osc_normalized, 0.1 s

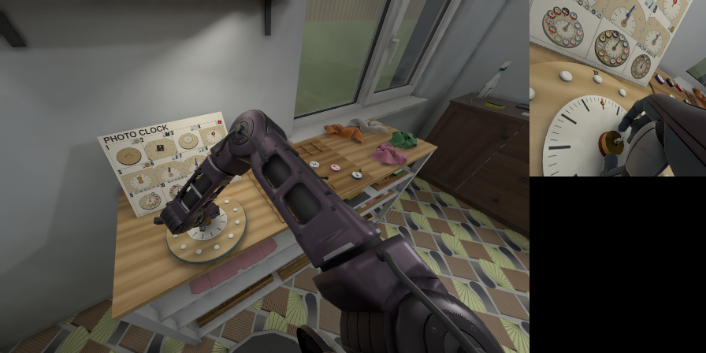R 521 -46 34, 2 -3 -100, 77 -63 4, 18, tips 14 17 91, 15 60 91, 5 36 59, -8 34 53, -18 33 48. Base. Camera 124 -42 556, 64 -37 -67, -50 -87 0

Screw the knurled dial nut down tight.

[0.003, 0.004, -0.005, -0.006, -0.007, 0.285, 0.54, 0.000, 0.000, 0.000, 0.000, 0.000, 0.000, 0.000, 0.000, 0.007, 0.000, -0.001, 0.007, -0.001, 0.000, 0.007, 0.000, 0.000, 0.000]
